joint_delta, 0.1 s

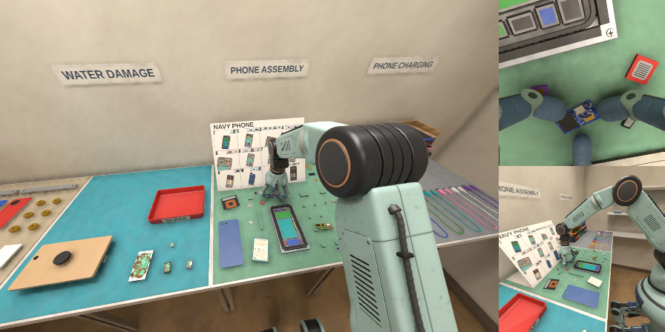R joints -1 28 88 0 54 -44, 526 11 4, 0 0 -100, 71 71 0, 31, tips 0 -24 133, 20 12 132, -20 12 132. Torso joints 169. Base. Camera 64 196 576, 76 -12 -64, -16 -99 0

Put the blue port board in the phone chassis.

R500503501500495500501t500500500i500500500m500500500 B500500500
